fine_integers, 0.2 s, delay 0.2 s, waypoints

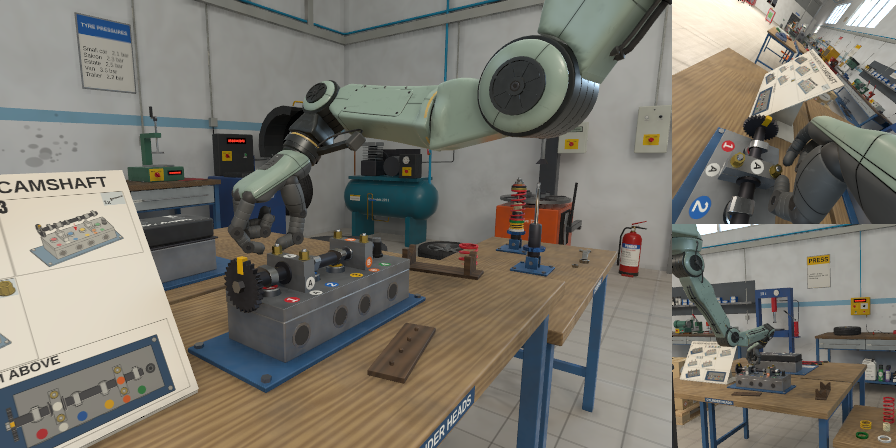R 619 229 980, 0 0 -100, 0 100 0, 8, tips 23 37 128, 24 76 131, 8 53 89, -13 49 79. Camera 11 483 1138, 84 -52 -17, -53 -85 -1
61944,22948,98031,11,-31414,-59,769,2336,3730,12822,2389,7558,13059,825,5259,8934,-1348,4885,7941

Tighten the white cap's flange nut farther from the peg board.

59692,22872,98176,-12,-31450,-101,719,2358,3758,12836,2389,7538,13050,825,5260,8819,-1348,4883,7925
